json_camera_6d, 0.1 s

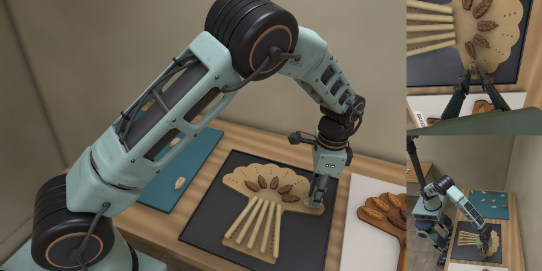R 295 160 821, 1 79 61, 21 -60 78, 24. Base. Camera 674, -1 -80 -60
{"arm": {"position": [0.295, 0.160, 0.821], "rotation": [-0.979, -0.114, 0.172, 0.205, -0.597, 0.775], "gripper": 0.024}, "base": [0.000, 0.000, 0.000]}

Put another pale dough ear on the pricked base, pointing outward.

{"arm": {"position": [0.288, 0.142, 0.813], "rotation": [-0.977, -0.119, 0.178, 0.214, -0.596, 0.774], "gripper": 0.030}, "base": [0.000, 0.000, 0.000]}
